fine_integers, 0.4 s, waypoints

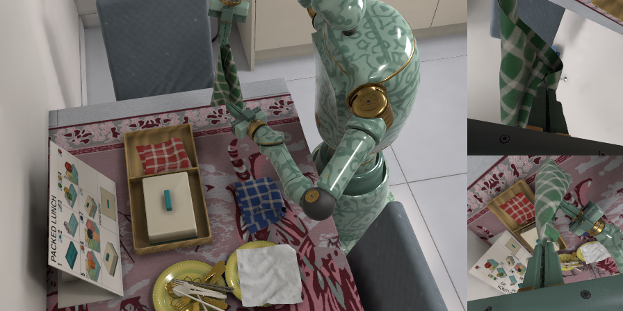R 470 -61 455, 22 23 -95, -94 32 -14, 2. L 463 -7 212, 46 -89 -7, 89 46 2, 2. Base. Camera 675 1277 1629, -10 -61 -79, -98 19 -1
46966,-6055,45530,-16624,22718,825,233,46260,-732,21221,8969,14481,-8176,187,0,0,0

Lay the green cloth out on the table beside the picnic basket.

46499,-10364,43673,-17093,21780,2521,86,45518,4063,26182,12721,17315,-7500,0,3,-18,2
